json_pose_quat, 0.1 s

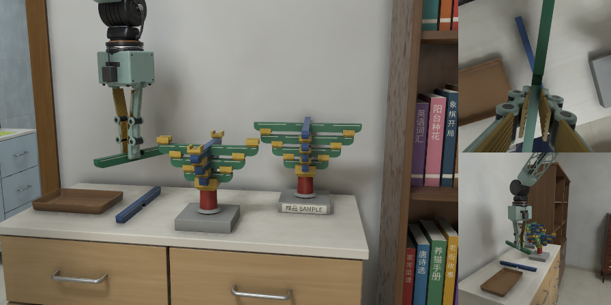R 826 -205 163, 1 0 -100, -44 -90 0, 15. Camera -260 -678 378, 96 19 -19, 20 -98 -1
{"arm": {"position": [0.826, -0.205, 0.163], "rotation": [0.001, -0.975, 0.224, -0.004], "gripper": 0.015}}

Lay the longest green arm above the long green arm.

{"arm": {"position": [0.821, -0.225, 0.195], "rotation": [-0.001, -0.955, 0.296, -0.002], "gripper": 0.000}}
